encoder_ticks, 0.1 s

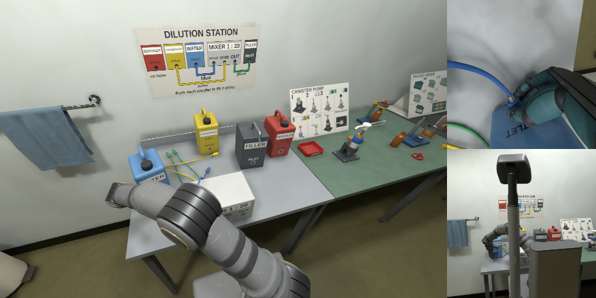R joints -52 40 -7 85 -26 49 -61, 471 273 47, 60 -62 -50, -14 54 -83, 12, tips 14 27 104, 20 51 105, 6 52 105. Torso joints 497. Base. Camera 19 136 658, 73 -21 -65, -27 -96 0
1461,2498,1964,3013,1756,2608,1352,12,14,27,104,20,51,105,6,52,105,497,0,0,2048

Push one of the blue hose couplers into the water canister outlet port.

1568,2438,2030,3073,1860,2510,1271,0,13,46,97,19,40,102,5,44,102,497,0,0,2048
